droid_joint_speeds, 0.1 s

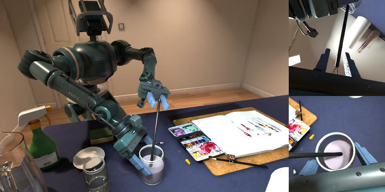R joints -68 133 38 75 108 -17 12, 668 -371 814, 69 13 -71, 17 -98 -1, 82. L joints 93 -17 -108 46 -7 -16 -46, 644 -277 962, 69 -72 -9, 66 67 -33, 35. Torso joints 249. Camera 884 -707 1207, -53 75 -40, 83 56 -4

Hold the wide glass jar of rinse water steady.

[0.00, 0.00, 0.00, 0.00, 0.00, 0.00, 0.00, 0.35, 0.00, 0.02, 0.00, 0.02, -0.01, 0.00, 0.00, 0.68, 0.000]
